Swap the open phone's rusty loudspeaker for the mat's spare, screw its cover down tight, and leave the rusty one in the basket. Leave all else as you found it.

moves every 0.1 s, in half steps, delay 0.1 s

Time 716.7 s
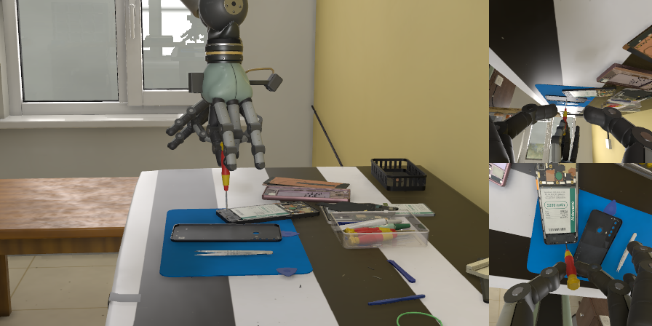C513 R492565526502599489551489415006t500488644i523578645m500511646r477578645e510449479 L492571579503571429600500504029t500524629i523398629m500477631r477397629e438466653

R500500496499384502500e505506489
R499498497500386500500e503504488
R499498497500390500500
R499500497500428500500
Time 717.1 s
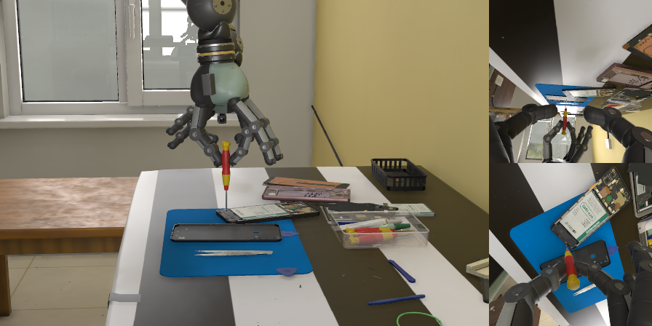C513 R492565526509599494598490482006t500488644i523578645m500511646r477578645e511451476 L492571579503571429600500504029t500524629i523398629m500477631r477397629e438466653

R501496498500474500500
hold
hold
R497504497500500500500
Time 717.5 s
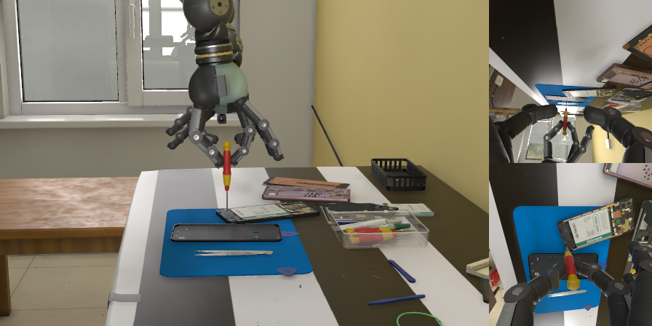C513 R492566526511599497598490514006t500488644i523578645m500511646r477578645e511449476 L492571579503571429600500504029t500524629i523398629m500477631r477397629e437467653

R496510494
R497512497
R498508499
R498504499
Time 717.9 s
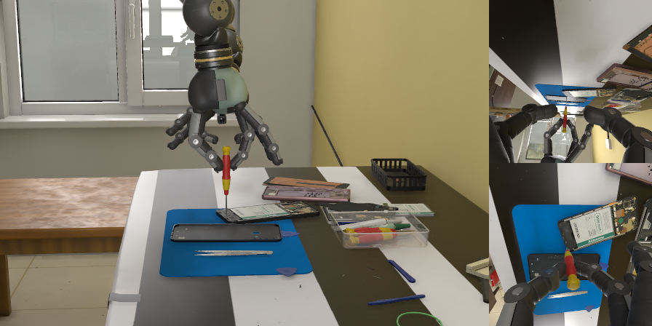C513 R492567526511599497598490514006t500488644i523578645m500511646r477578645e511450476 L492571579503571429600500504029t500524629i523398629m500477631r477397629e437467653

R499504497
hold
hold
R499496497
R498492499
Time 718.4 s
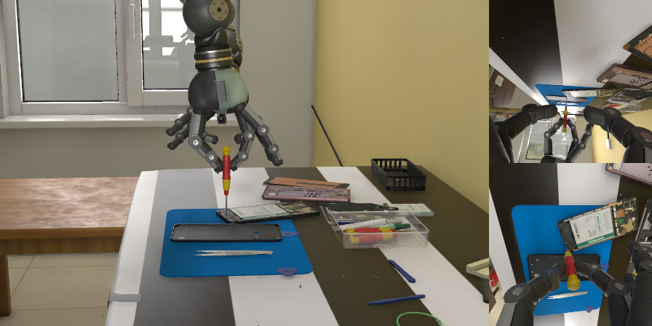C513 R492567526511599497598490514005t500488644i523578645m500511646r477578645e511450476 L492571579503571429600500504029t500524629i523398629m500477631r477397629e437467653

R498492499
hold
hold
hold
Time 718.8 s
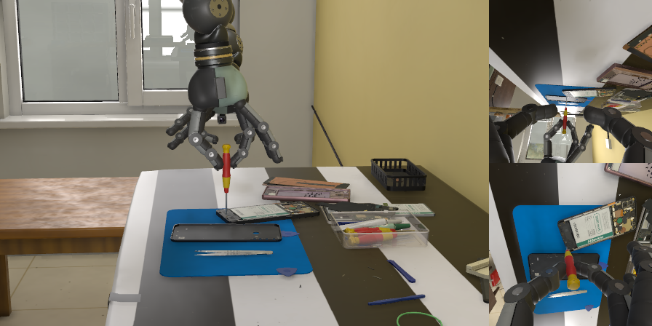C513 R492566526511599497598490514006t500488644i523578645m500511646r477578645e511449476 L492571579503571429600500504029t500524629i523398629m500477631r477397629e437467653

R499502497
R499504497
R498506499
R498506499
hold
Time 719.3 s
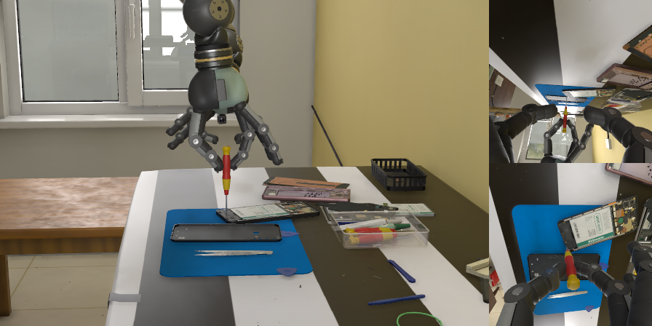C513 R492567526511599497598490514006t500488644i523578645m500511646r477578645e511450476 L492571579503571429600500504029t500524629i523398629m500477631r477397629e437467653

R499504497
hold
hold
R499498497
R499492497
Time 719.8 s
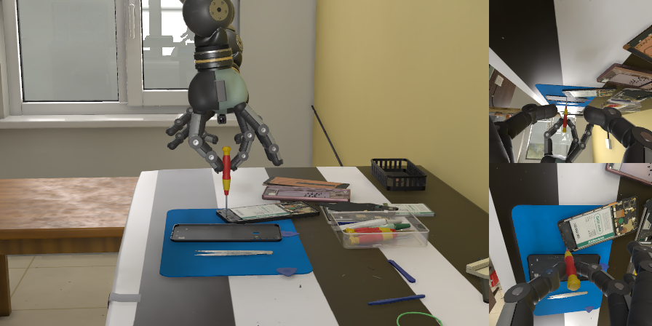C513 R492567526511599497598490514006t500488644i523578645m500511646r477578645e511450476 L492571579503571429600500504029t500524629i523398629m500477631r477397629e437467653

hold
R498496499
hold
hold
R498500499
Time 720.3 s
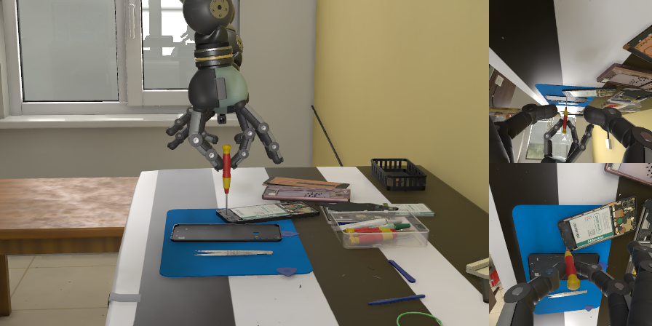C513 R492567526511599497598490514006t500488644i523578645m500511646r477578645e511449476 L492571579503571429600500504029t500524629i523398629m500477631r477397629e437467653

R498502499
R498504499
R498506499
hold
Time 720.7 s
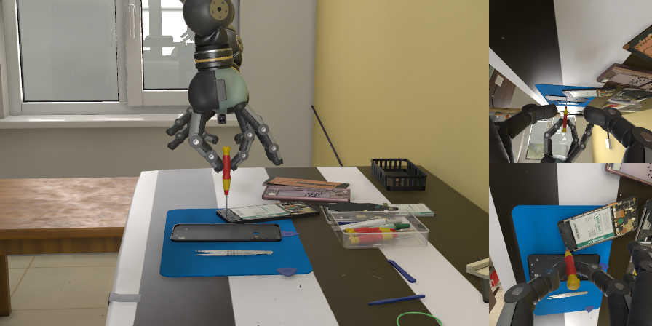C513 R492567526511599497598490514006t500488644i523578645m500511646r477578645e511450476 L492571579503571429600500504029t500524629i523398629m500477631r477397629e437467653

hold
R496504498500548500500
R496504500500596500500
R496504500501614498500
R496504500501616498500
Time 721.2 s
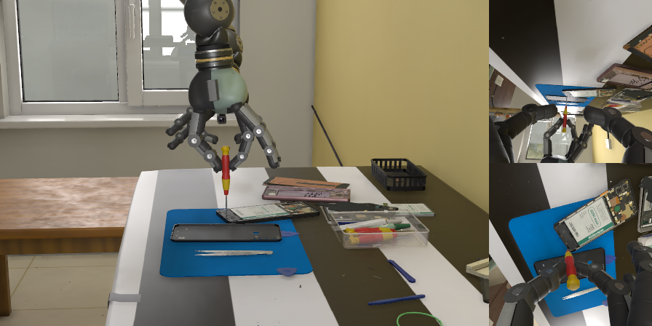C513 R492567526509599494598490481005t500488644i523578645m500511646r477578645e511453476 L492571579503571429600500504029t500524629i523398629m500477631r477397629e437467653

R496504500501616498500
R497504501500616500500e502528490
R500504500502618501500e504514491
R500504500501616498500
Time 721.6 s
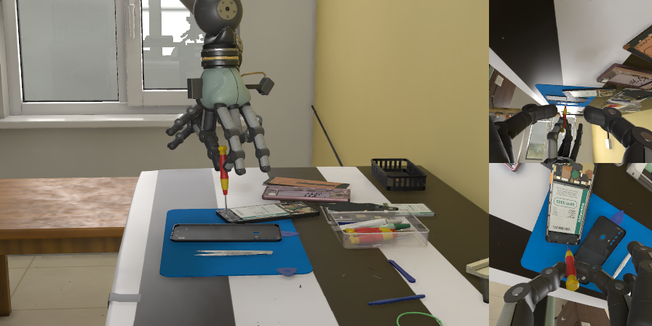C513 R491567527501599489549489413005t500488644i523578645m500511646r477578645e511460475 L492571579503571429600500504029t500524629i523398629m500477631r477397629e437467653

R500504500501616498500e504508485
R500504500502614501500
R502504496500616500500e506506470
R500504496500618500500e506508470
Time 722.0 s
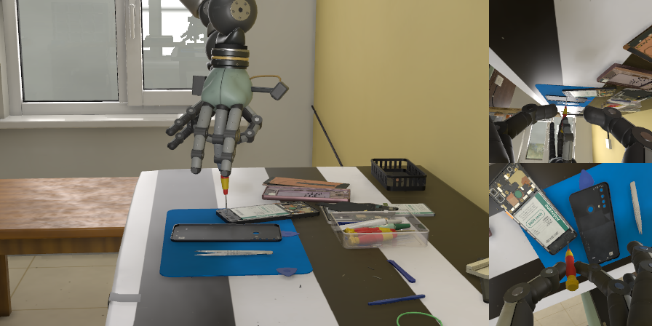C513 R492567528493599492467490406005t500488644i523578645m500511646r477578645e512462470 L492571579503571429600500504029t500524629i523398629m500477631r477397629e437467653

R502504496501616498500
R499504497501616498500
R500504496500616500500
R500504496502616501500
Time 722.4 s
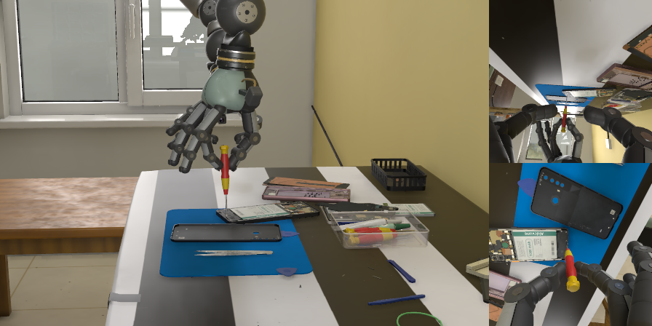C513 R492567528489599500407490465005t500488644i523578645m500511646r477578645e514466462 L492571579503571429600500504029t500524629i523398629m500477631r477397629e438466653

R498504495503616499500
R499504493501616498500e497532472
R499504493500614500500e499508487
R498504495500612500500e501500492
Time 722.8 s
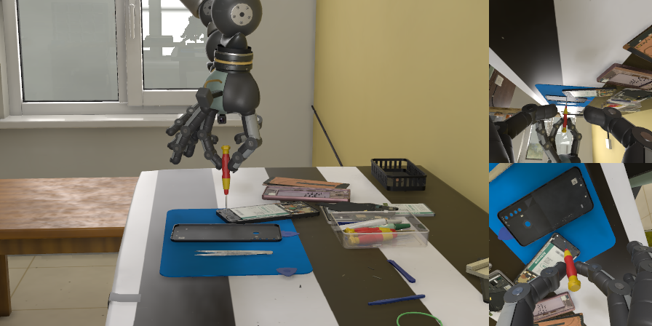C513 R493567527494599509413490548005t500488644i523578645m500511646r477578645e514473454 L492571578503571429600500504029t500524629i523398629m500477631r477397629e437467653

R498504495500614500500
R496504494502614501500
R495504496503612499500e495522507
R495504496501608498500e500494526
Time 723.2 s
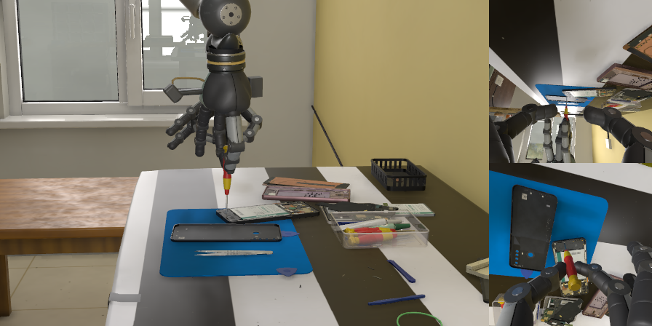C513 R493567527502599511477490597005t500488644i523578645m500511646r477578645e513476452 L492571579503571429600500504029t500524629i523398629m500477631r477397629e437467653

R495500496500576500500e502480525
R497494497e503476512
R499492497500474500500e506464502
R501492498500420500500e506458496
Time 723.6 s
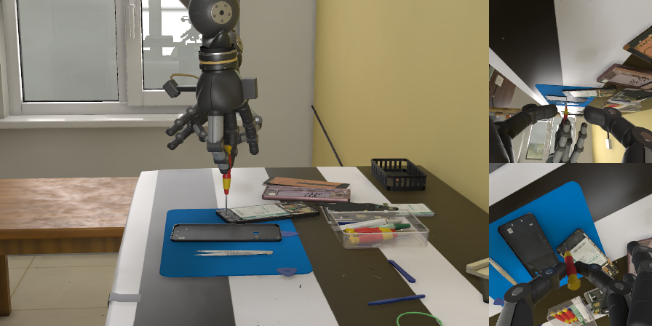C513 R493567527507599508530490595006t500488644i523578645m500511646r477578645e513473456 L492571579503571429600500504029t500524629i523398629m500477631r477397629e437467653

R500494500500392500500e505468489
R500496500499388502500
R500496500499386502500
R497498501499388502500
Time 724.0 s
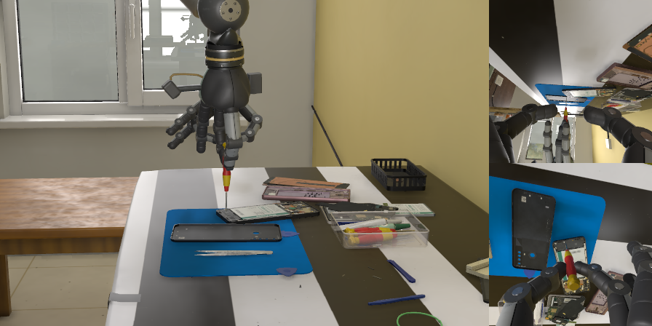C513 R493566527500599511461490592006t500488644i523578645m500511646r477578645e514465455 L492571578503571429600500504029t500524629i523398629m500477631r477397629e437466653

R497498501500388500500
R497500501500388500500
R497498501500386500500
R496498500499386502500
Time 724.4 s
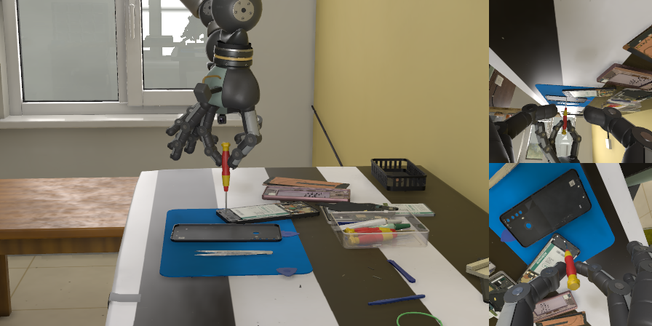C513 R492566528491599506403490521006t500488644i523578645m500511646r477578645e514458461 L492571579503571429600500504029t500524629i523398629m500477631r477397629e437466653

R497498501499386502500
R496498498500386500500e489458552
R497498497500384500500
R496498498500386500500
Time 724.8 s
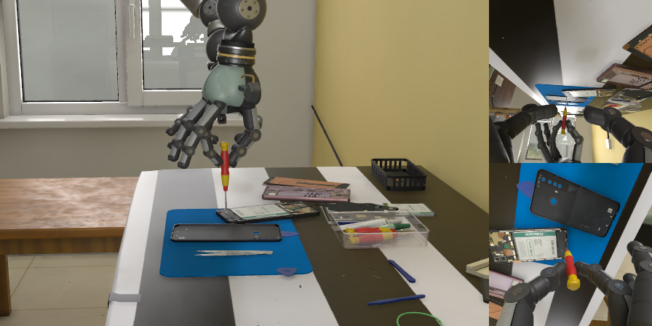C513 R492566528489599498415490448006t500488644i523578645m500511646r477578645e513452469 L492571579503571429600500504029t500524629i523398629m500477631r477397629e438466653

R496498498499386502500e482476547
R497498497499386502500e489496530
R496498494500386500500e495512517
R496498494500384500500e496512515
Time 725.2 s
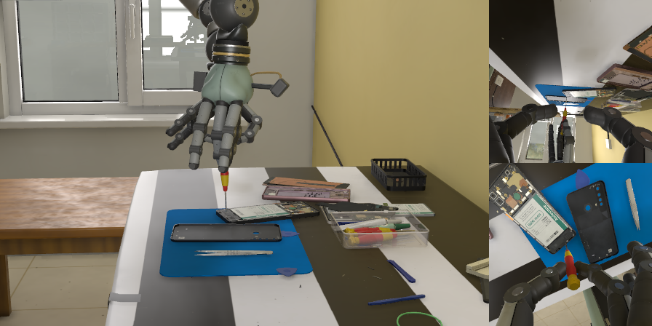C513 R492566527494599490483489402006t500488644i523578645m500511646r477578645e510447478 L492571579503571429600500504029t500524629i523398629m500477631r477397629e437467653

R497498497500386500500e499512508
R497498497500384500500e502512501
R498500495498384499500e504512495
R500500496498384499500e504514491
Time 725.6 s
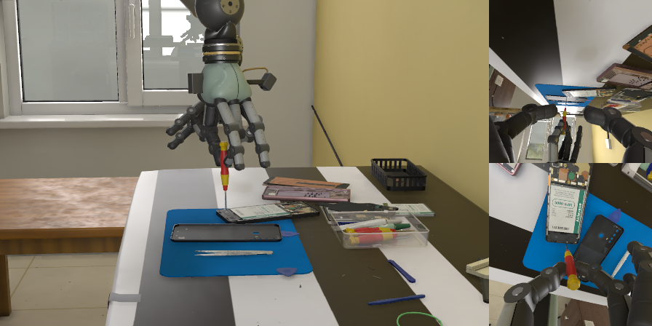C513 R491566527504599489564490424006t500488644i523578645m500511646r477578645e510450479 L492571579503571429600500504029t500524629i523398629m500477631r477397629e438466653

R500498496499384502500e504508485
R500498496499386502500
R500498496500416500500
R499498497500464500500
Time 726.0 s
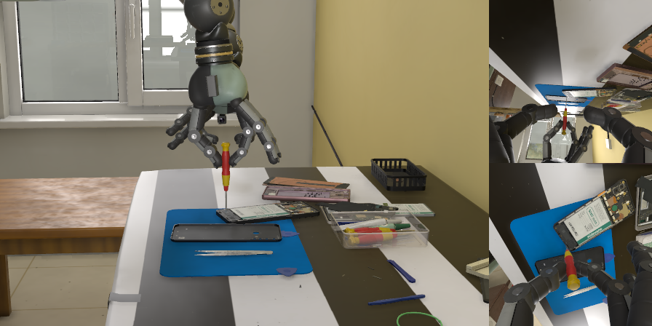C513 R492566526511599496599489500006t500488644i523578645m500511646r477578645e510450476 L492571578503571429600500504029t500524629i523398629m500477631r477397629e437467653

hold
R498498499500500500500
R498500499500500500500 Le514490497
R499502497
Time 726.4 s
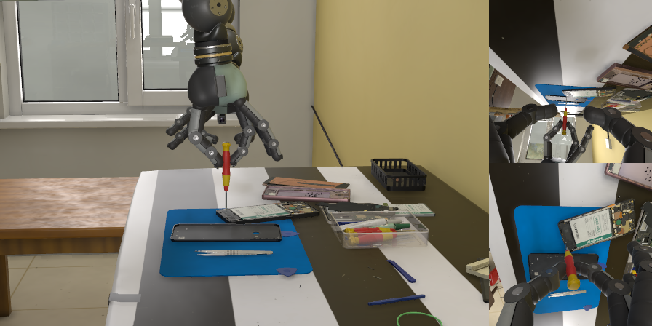C513 R492566526511599498598489516006t500488644i523578645m500511646r477578645e510448476 L492571579503571429600500504029t500524629i523398629m500477631r477397629e437467653

R500508496
R500510496
R501508498
R499506497
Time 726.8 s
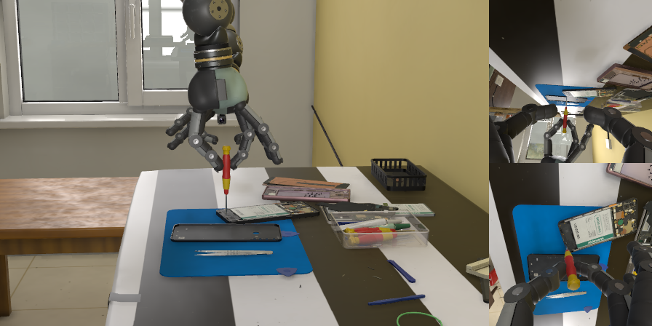C513 R492567526511599498598490516006t500488644i523578645m500511646r477578645e510449477 L492571579503571429600500504029t500524629i523398629m500477631r477397629e438466653

hold
hold
R499502497
R499498497
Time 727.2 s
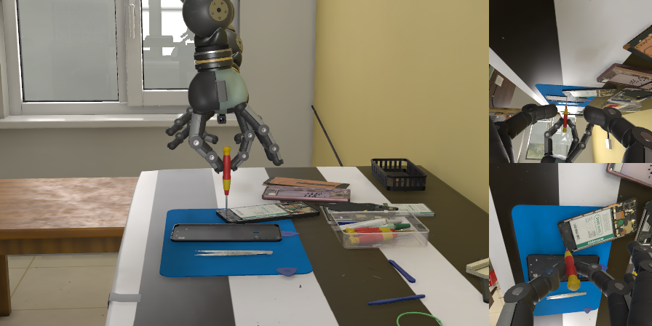C513 R492568526511599498598489516005t500488644i523578645m500511646r477578645e510449477 L492571579503571429600500504029t500524629i523398629m500477631r477397629e438466653

R499492497
hold
hold
hold
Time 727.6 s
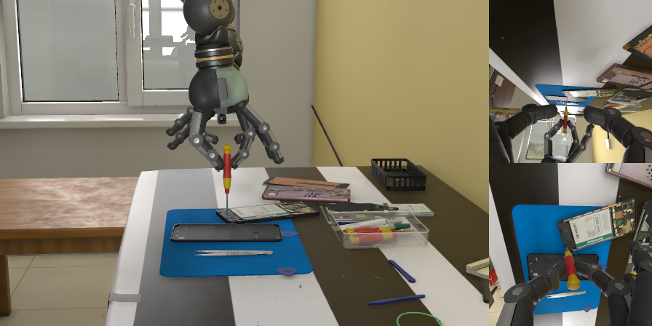C513 R492567526511599498598489516006t500488644i523578645m500511646r477578645e510448476 L492571579503571429600500504029t500524629i523398629m500477631r477397629e438466653

hold
R497500497
R497504497
R497506497
R498504499
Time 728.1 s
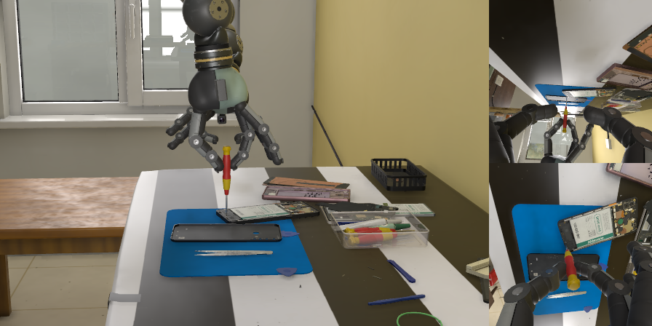C513 R492567525511599498598489516006t500488644i523578645m500511646r477578645e510449476 L492571579503571429600500504029t500524629i523398629m500477631r477397629e438466653

hold
R499502497
hold
R499502497500508500500
R496504498500548500500
